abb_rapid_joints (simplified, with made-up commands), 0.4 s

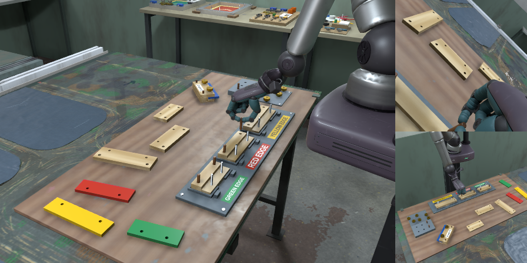R joints 45 51 23 129 -37 -27 -20, 428 -44 70, 6 2 -100, 92 39 6, 0, tips 18 36 106, 19 54 108, 7 45 63, -10 43 56, -22 42 51. Torso joints 778. Base. Camera -96 808 602, 55 -67 -50, -77 -64 1
MoveAbsJ [45.3,50.7,23.1,129.4,-36.9,-26.5,-19.9], v10, fine, tool0;
g_MoveTo 0.0;
Set_thumb [17.6,36.0,106.3];
Set_index [18.8,54.4,108.0];
Set_middle [6.5,44.7,62.6];
Set_ring [-9.9,43.0,55.8];
Set_little [-21.9,42.1,51.1];
Set_torso [777.7];
Set_base [0.0,0.0,0.0];

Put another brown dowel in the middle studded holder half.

MoveAbsJ [44.0,52.4,21.8,129.2,-36.0,-28.1,-21.1], v30, fine, tool0;
Set_thumb [18.4,41.8,103.9];
Set_index [20.1,48.4,104.8];
Set_middle [6.6,44.4,63.1];
Set_ring [-10.0,43.3,55.6];
Set_little [-21.3,41.4,51.3];
